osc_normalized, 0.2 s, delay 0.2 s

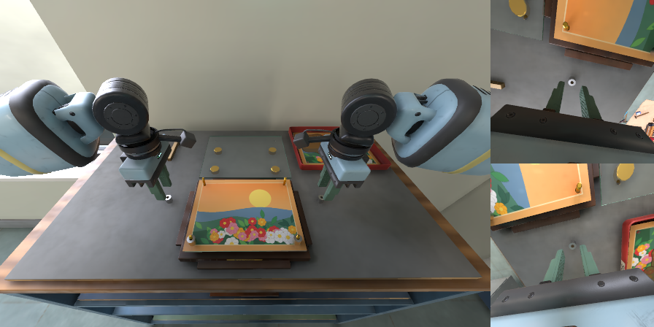R 481 -194 63, 0 -2 -100, 100 1 0, 30. L 481 196 64, -1 2 -100, -100 1 1, 30. Base. Head 0 44. Camera 220 0 401, 72 0 -70, 0 -100 0

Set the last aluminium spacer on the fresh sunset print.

[0.000, 0.000, 0.000, 0.000, 0.000, 0.000, 0.45, 0.001, 0.001, -0.003, 0.000, 0.000, 0.000, 0.45, 0.000, 0.000, 0.000, 0.000, 0.000]
